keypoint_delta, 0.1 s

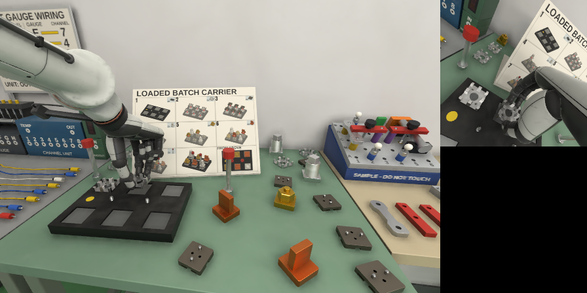R -229 292 484, 1 100 -1, 13 1 99, 42, tips 21 33 176, 33 95 178, 9 97 177, -14 60 80, -31 60 73. Base. Camera 1180, 0 40 92, 100 1 0

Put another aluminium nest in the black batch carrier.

R501510499498500517494499488t501517496i499490498m500494498r500500500l501499500 B500500500
